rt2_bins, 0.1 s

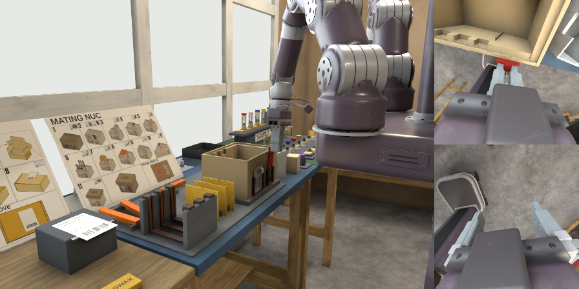R 184 -526 145, 0 0 -100, 0 -100 0, 94. L 348 -91 139, 0 13 -99, 8 -99 -13, 13. Base. Camera -120 855 379, 58 -78 -21, -80 -60 -1

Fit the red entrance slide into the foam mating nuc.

0 128 128 128 128 128 128 0 128 131 127 118 127 127 255 128 128 128
